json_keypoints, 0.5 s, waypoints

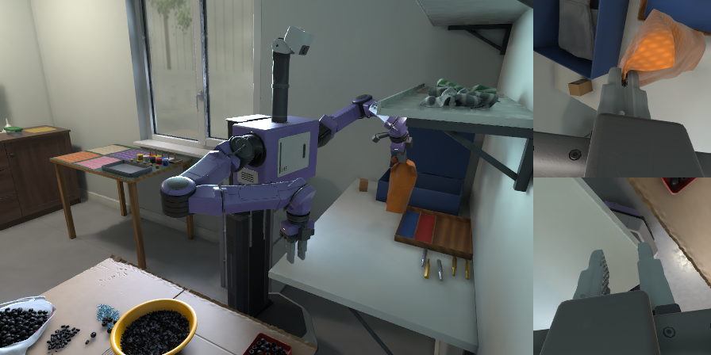R 342 -255 92, 1 0 -100, -32 -95 0, 30. L 401 395 287, 3 58 -81, 14 -81 -57, 3. Base. Camera 842 -967 651, -62 71 -33, 75 67 2
{"right": {"points": [341.6, -254.7, 211.9, 350.4, -231.2, 91.9, 334.6, -278.7, 91.9]}, "left": {"points": [397.6, 324.5, 384.6, 403.1, 385.2, 280.6, 399.8, 404.0, 294.0]}, "base": [0.0, 0.0, 0.000]}

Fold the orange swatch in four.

{"right": {"points": [341.8, -254.5, 211.8, 350.6, -231.1, 91.8, 334.8, -278.6, 91.8]}, "left": {"points": [459.4, 400.6, 381.9, 467.3, 464.0, 279.5, 463.8, 484.1, 294.9]}, "base": [-0.2, 0.0, 0.000]}
